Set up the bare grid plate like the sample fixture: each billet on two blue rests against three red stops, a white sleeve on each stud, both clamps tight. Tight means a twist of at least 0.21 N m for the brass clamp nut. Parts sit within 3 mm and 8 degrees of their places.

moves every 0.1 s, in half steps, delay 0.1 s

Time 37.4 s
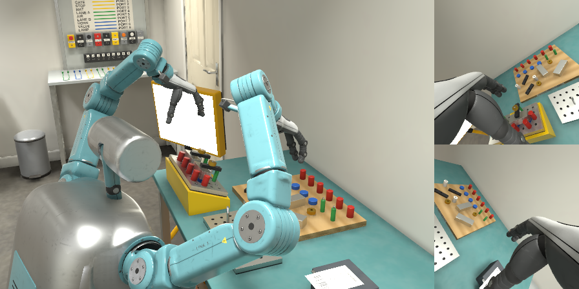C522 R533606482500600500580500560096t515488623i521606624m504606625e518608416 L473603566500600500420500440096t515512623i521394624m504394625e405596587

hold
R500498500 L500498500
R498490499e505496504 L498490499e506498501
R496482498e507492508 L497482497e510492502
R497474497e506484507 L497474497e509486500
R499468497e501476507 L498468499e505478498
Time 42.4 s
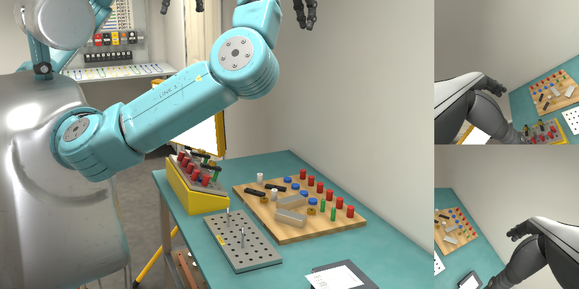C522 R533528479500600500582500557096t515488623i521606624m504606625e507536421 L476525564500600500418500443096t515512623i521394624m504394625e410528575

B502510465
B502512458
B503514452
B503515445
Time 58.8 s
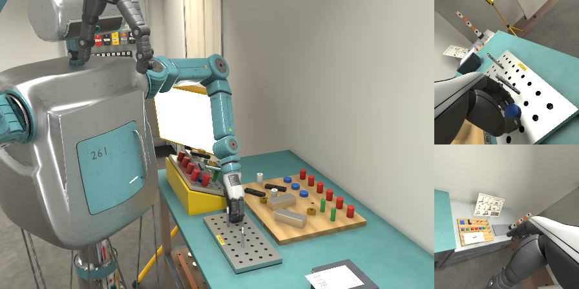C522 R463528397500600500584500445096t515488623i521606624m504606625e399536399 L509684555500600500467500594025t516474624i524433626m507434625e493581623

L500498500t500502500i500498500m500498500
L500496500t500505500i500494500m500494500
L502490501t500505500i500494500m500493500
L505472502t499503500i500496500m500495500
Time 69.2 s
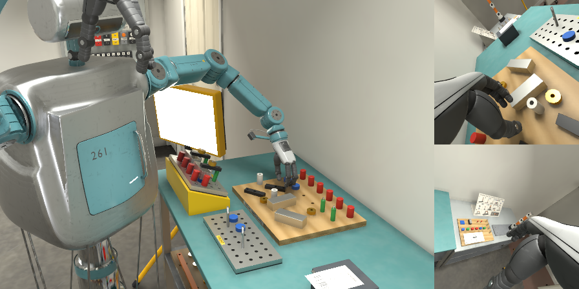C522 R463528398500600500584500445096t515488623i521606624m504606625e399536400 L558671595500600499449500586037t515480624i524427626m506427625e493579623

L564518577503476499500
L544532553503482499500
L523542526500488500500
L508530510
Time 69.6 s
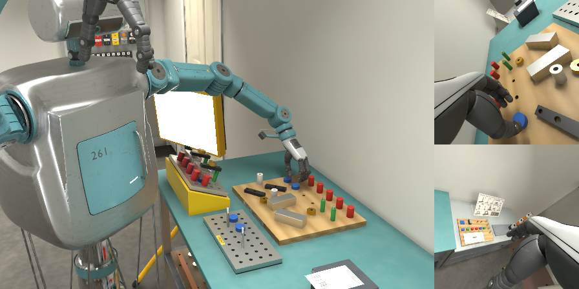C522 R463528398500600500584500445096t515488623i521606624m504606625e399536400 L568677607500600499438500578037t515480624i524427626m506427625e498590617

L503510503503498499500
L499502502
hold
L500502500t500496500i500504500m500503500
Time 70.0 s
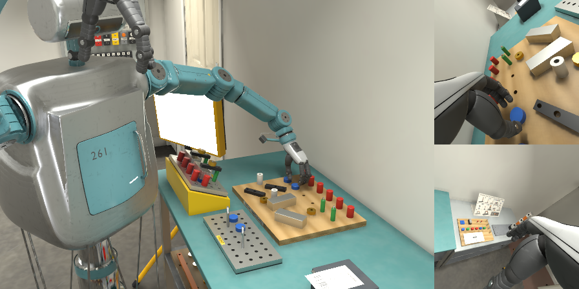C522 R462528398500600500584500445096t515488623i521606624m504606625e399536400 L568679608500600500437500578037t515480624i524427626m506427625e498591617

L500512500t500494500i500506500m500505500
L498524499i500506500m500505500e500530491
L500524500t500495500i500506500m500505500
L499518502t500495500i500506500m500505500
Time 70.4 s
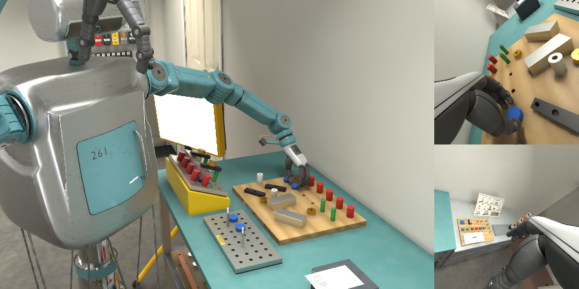C522 R463528398500600500584500445096t515488623i521606624m504606625e399536399 L568683608500600500437500578026t515474625i524434626m506432625e498596615

L500508500t501500500i500506500m500505500
Lt501494499i500503499m500502499
Lt502484495i499507497m500506497
Lt502473491i498510496m499510495
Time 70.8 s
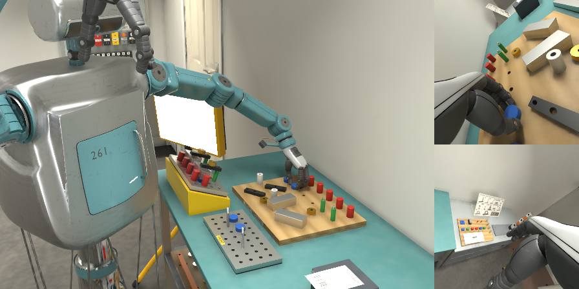C522 R463528397500600500584500445096t515488623i521606624m504606625e399536399 L568683608500600500437500578023t515474625i524436626m506434625e498596615

L500502500t502473491i498512496
Li498513496m499512495
hold
hold
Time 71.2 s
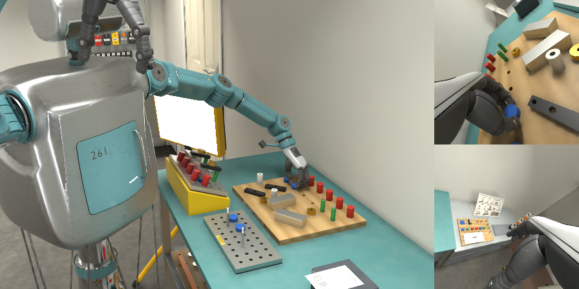C522 R463528397500600500584500445096t515488623i521606624m504606625e399536399 L568684608500600500437500578021t515472624i524436625m506435625e498597615

L500494500t503474491
L500484500
L499466497
L493450490500502500500e483460532
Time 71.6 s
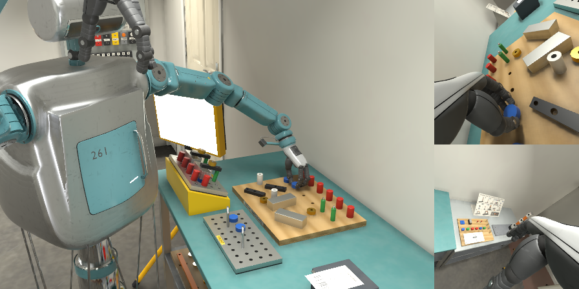C522 R463528398500600500584500445096t515488623i521606624m504606625e399536399 L568680607500600500437500578021t515472624i524436625m505435625e497593617

L480448467500506500500
L463456437500510500500
L450472418498510499500
L442488410497510501500
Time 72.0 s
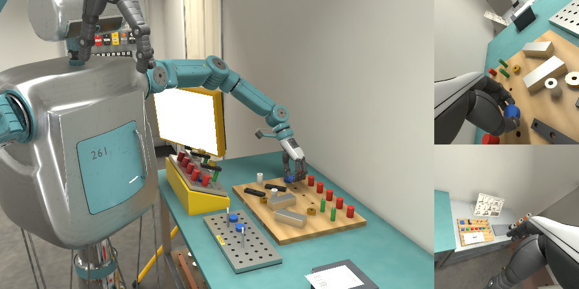C522 R463528398500600500584500445096t515488623i521606624m504606625e399536399 L561671596501600501442500581021t515472624i524436625m505435625e493579623

L442496405499512502500
L444498406499512502500
L444500406497512501500
L442502405498512499500
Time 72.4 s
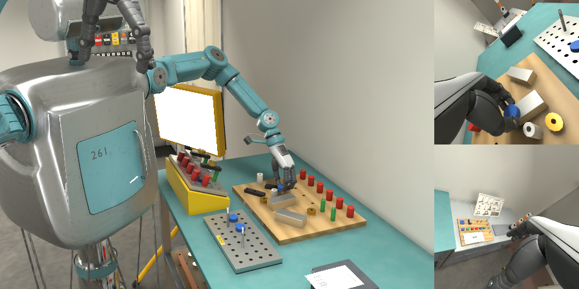C522 R463528398500600500584500445096t515488623i521606624m504606625e399536399 L548671575500600500449500586021t515472624i524436625m505435625e492575624

L444502406500510500500
L445502409499510502500
L445502409499510502500
L444500406500510500500
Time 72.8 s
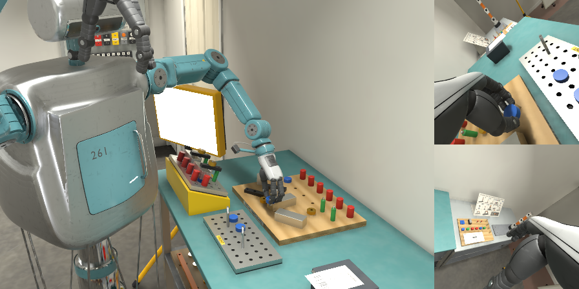C522 R463528398500600500584500445096t515488623i521606624m504606625e399536399 L536671555500600500456500590021t515472624i524436625m505435625e493580623

L444502406500510500500
L446504407498510499500
L446512412498512499500
L448522417500510500500
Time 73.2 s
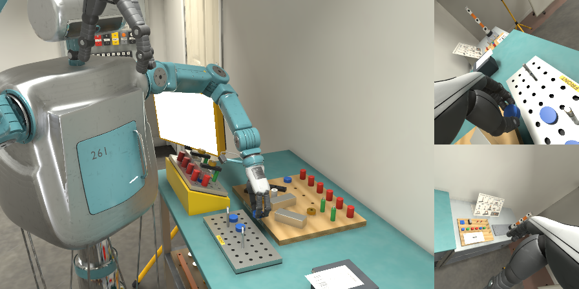C522 R463528398500600500584500445096t515488623i521606624m504606625e399536399 L524672535500600500464500593021t515472624i524436625m505435625e494594619

L464534440500508500500
L482542468500506500500
L492532490i497514496
hold
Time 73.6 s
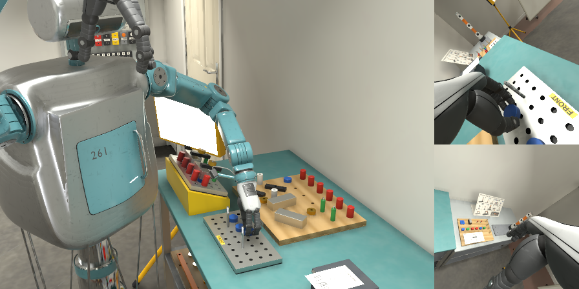C522 R463528397500600500584500445096t515488623i521606624m504606625e399536399 L519680526500600500468500595021t515472624i524436625m505435625e493606614

hold
hold
hold
L500502500
L500504500
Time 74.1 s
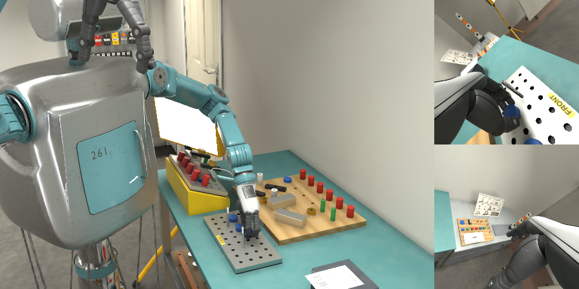C522 R463528398500600500584500445096t515488623i521606624m504606625e399536399 L519680526500600500468500595021t515472624i524436626m505435625e493606614

L500506500
L500508500
L500510500
L500510500
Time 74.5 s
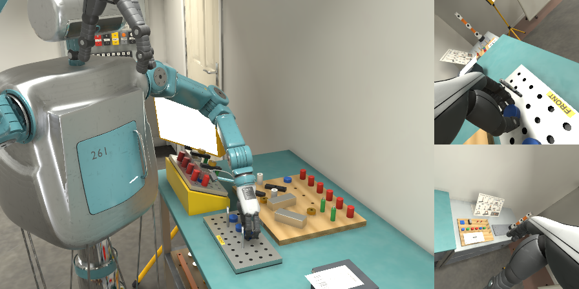C522 R463528398500600500584500445096t515488623i521606624m504606625e399536399 L518682526500600500468500595021t515472624i524436626m505435625e493607614

L500510500
L500510500
L500510500
L500510500
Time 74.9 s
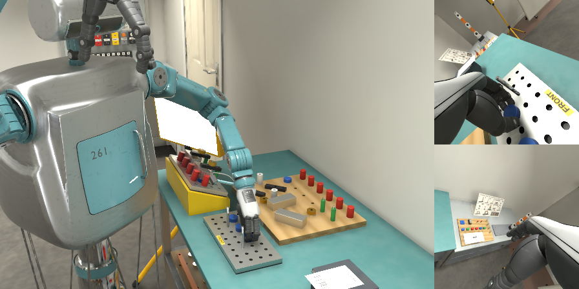C522 R463528398500600500584500445096t515488623i521606624m504606625e399536399 L518684526500600500468500595021t515472624i524436626m505435625e492608613

hold
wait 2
Li498514495m501511496
Le482522501
Le469536501
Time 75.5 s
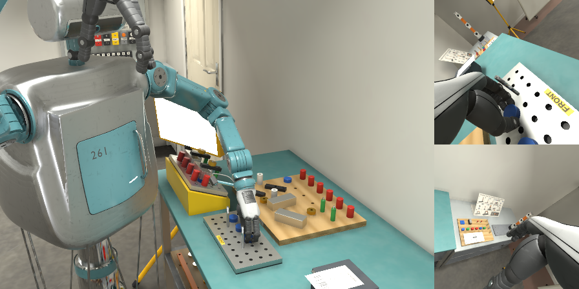C522 R462528398500600500584500445096t515488623i521606624m504606625e399536399 L519684526500600500468500595021t515472624i524437626m506435625e491610613

Le463540499
Le460542495
Le458544492
L500504500e455546488
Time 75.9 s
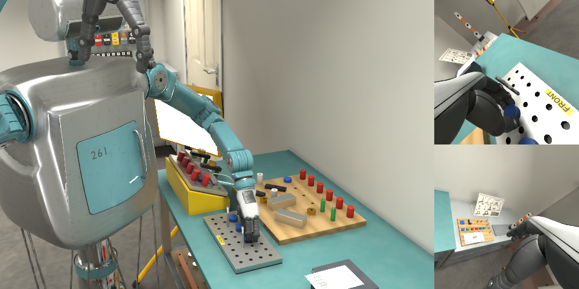C522 R462528398500600500584500445096t515488623i521606624m504606625e399536399 L519684526500600500468500595021t515472624i524437626m507435625e483618613

Le452548485
Lt502481495i498510497m500508498e456544482
Lt500494499i499503499m500502499
Lt500501500i500499500m500499500
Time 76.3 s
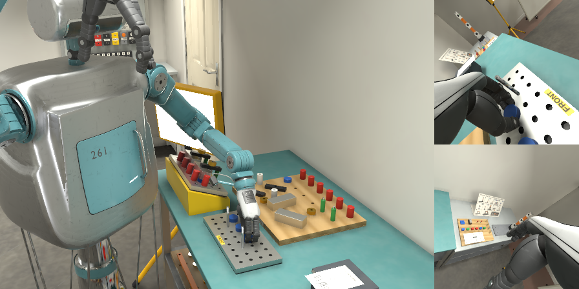C522 R462528398500600500584500445096t515488623i521606624m504606625e399536399 L519684526500600500467500595022t514473624i524437626m507435625e475626610

L499502502t500501500i500498500
Lt500501500i500498500m500498500
Lt500502500i500498500m500498500
L500498500t500505500i500492500m500494500
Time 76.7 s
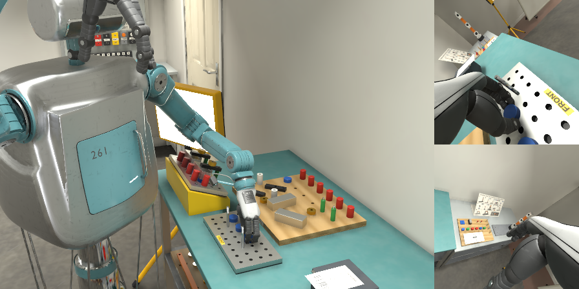C522 R463528398500600500584500445096t515488623i521606624m504606625e399536399 L518684526500600500468500595026t514475625i524434626m507432625e475626610

L500496500t501506500i500492500m500493500
L502488501t501504500i500494500m500495500
L502470505500498500500t501501500i500499500m500499500
L508456517500496500500e502484519
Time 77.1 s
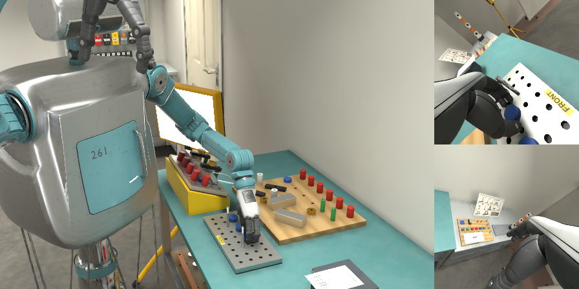C522 R463528398500600500584500445096t515488623i521606624m504606625e399536399 L519682527500600500467500594039t515480625i524426626m507426625e476625611

L521456545500492500500
L535464573500488500500
L541478589500486500500
L545490595500486500500
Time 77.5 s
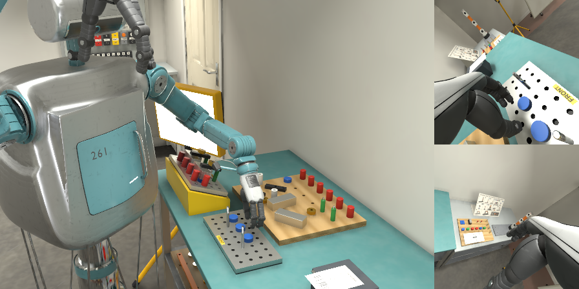C522 R463528398500600500584500445096t515488623i521606624m504606625e399536400 L524674538500600500461500592037t515479625i524427626m507427625e475614621

L545494595500486500500e485452537
L546496596502484501500e480466528
L546498596502484501500
L546498596500486500500
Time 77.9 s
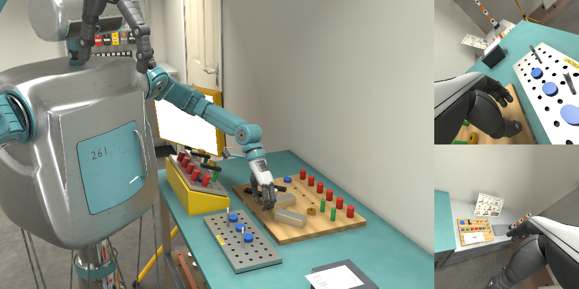C522 R463528398500600500584500445096t515488623i521606624m504606625e399536399 L534672559500600500450500587037t515479625i524427626m507427625e471606627

L545498595501486498500
L545498595503486499500
L545498595502486501500
L546498596500486500500e498510495
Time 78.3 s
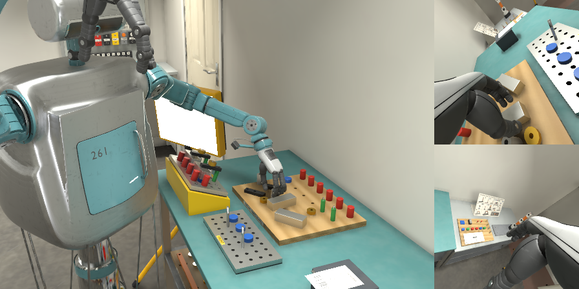C522 R463528398500600500584500445096t515488623i521606624m504606625e399536399 L544672580500600500442500581037t515479625i524427626m507427625e469604629

L546498596500484500500
L545498595502484501500
L545500595503486499500
L545502593503486499500
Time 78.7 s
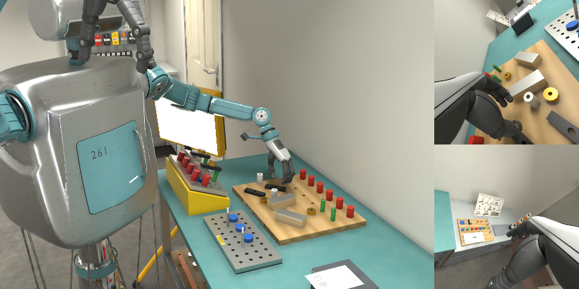C522 R463528398500600500584500445096t515488623i521606624m504606625e399536399 L553671601500600499433500574037t515479625i524427626m507427625e471606627

L544510592502486501500
L541522584500486500500
L527534556501490498500
L514540528503494499500
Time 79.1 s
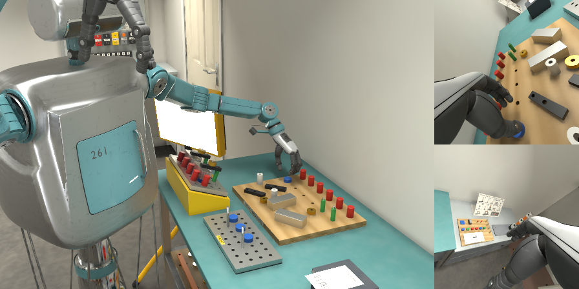C522 R463528398500600500584500445096t515488623i521606624m504606625e399536399 L562674620500600499426501567037t515479625i524427626m507427625e481608622

L504526511
L501508503
L500502500
hold
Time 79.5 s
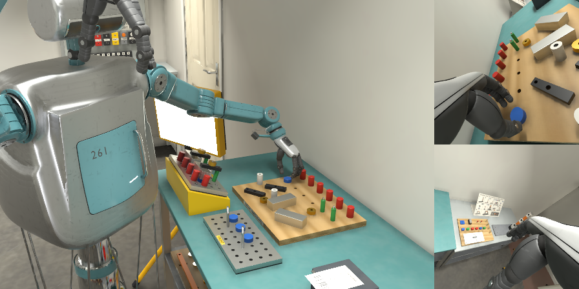C522 R463528398500600500584500445096t515488623i521606624m504606625e399536399 L563679622500600500425500566037t515479625i524427626m507427625e483609620

L501504498t500495500i500505500m500503500
L501514498t500494500i500506500m500505500
L500524500t500494500i500506500
L500524500t500495500i500507500m500505500
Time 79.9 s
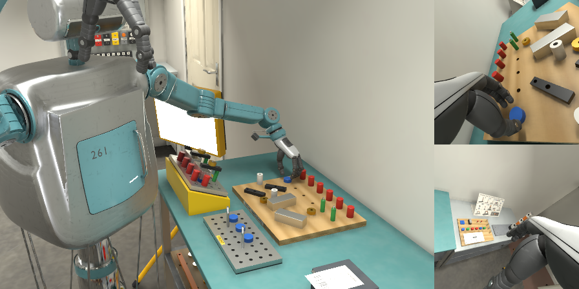C522 R463528398500600500584500445096t515488623i521606624m504606625e399536399 L563681622500600500425500566029t515475625i524432626m507430625e484610618

L500516500t500495500i500506500m500505500
Lt500500499i500501499m500505500
Lt500497499i499503499m500501500
Lt501487497i498508498m499504498
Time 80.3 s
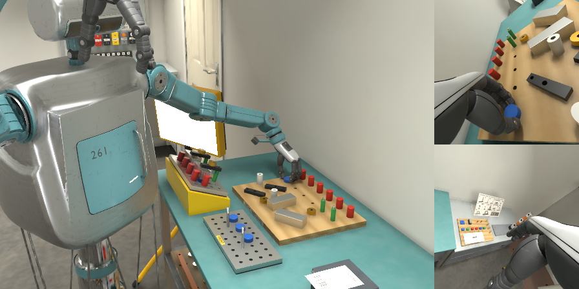C522 R462528397500600500584500445096t515488623i521606624m504606625e399536399 L563684622500600500425500566025t515475625i524435626m507434626e485611617

L500502500t502477494i498512497m499508497
Lt502479494
Lt502479494m500508497
Lt502477492i498513496m500509496
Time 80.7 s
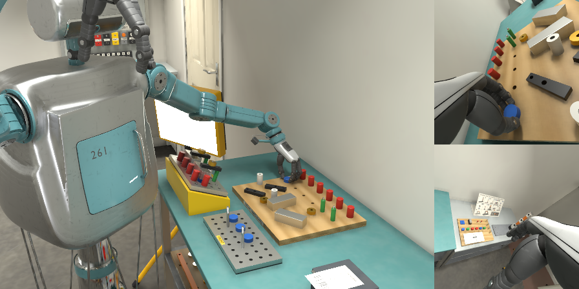C522 R462528398500600500584500445096t515488623i521606624m504606625e399536399 L563684622500600500425500566022t515472624i524436626m506434625e485611617

L500500500t503475492m500510496
L500494500t503473490i498514495m499511495
L500484500t503474491
L501462498500502500500i497514495
L498444490500506500500
